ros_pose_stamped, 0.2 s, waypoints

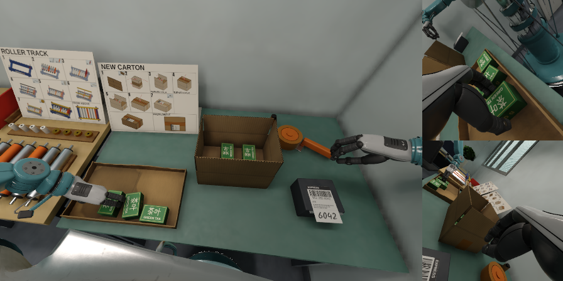R 463 -287 208, 13 40 -91, 27 86 42, 6, tips 15 37 124, 21 57 126, 4 58 125. L 246 394 45, 14 1 -99, -10 100 0, 63, tips 16 -8 125, 21 -85 125, 4 -87 126. Base. Head 12 52. Camera 132 16 624, 60 13 -79, 21 -98 0
right_pose: {position: {x: 0.4627, y: -0.2871, z: 0.2078}, orientation: {x: 0.148, y: 0.965, z: 0.214, w: 0.033}}
right_gripper: {position: 0.0057}
right_thumb: {thumb_x: 0.0154, thumb_y: 0.0367, thumb_z: 0.1241}
right_index: {index_x: 0.0211, index_y: 0.0571, index_z: 0.1255}
right_middle: {middle_x: 0.0040, middle_y: 0.0576, middle_z: 0.1255}
left_pose: {position: {x: 0.2463, y: 0.3935, z: 0.0451}, orientation: {x: -0.048, y: 0.996, z: 0.001, w: 0.071}}
left_gripper: {position: 0.0629}
left_thumb: {thumb_x: 0.0155, thumb_y: -0.0083, thumb_z: 0.1246}
left_index: {index_x: 0.0210, index_y: -0.0851, index_z: 0.1253}
left_middle: {middle_x: 0.0041, middle_y: -0.0874, middle_z: 0.1256}
base: {forward: 0.0000, left: 0.0000, turn_left: 0.000}
head: {pan: 0.210, tilt: 0.908}

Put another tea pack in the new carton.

right_pose: {position: {x: 0.4628, y: -0.2870, z: 0.2074}, orientation: {x: 0.148, y: 0.965, z: 0.214, w: 0.033}}
right_gripper: {position: 0.0058}
right_thumb: {thumb_x: 0.0152, thumb_y: 0.0361, thumb_z: 0.1237}
right_index: {index_x: 0.0210, index_y: 0.0578, index_z: 0.1248}
right_middle: {middle_x: 0.0040, middle_y: 0.0578, middle_z: 0.1250}
left_pose: {position: {x: 0.2464, y: 0.3935, z: 0.0311}, orientation: {x: -0.048, y: 0.996, z: 0.002, w: 0.072}}
left_gripper: {position: 0.0628}
left_thumb: {thumb_x: 0.0154, thumb_y: -0.0078, thumb_z: 0.1245}
left_index: {index_x: 0.0210, index_y: -0.0864, index_z: 0.1253}
left_middle: {middle_x: 0.0041, middle_y: -0.0851, middle_z: 0.1250}
base: {forward: -0.0001, left: 0.0000, turn_left: 0.000}
head: {pan: 0.208, tilt: 0.907}
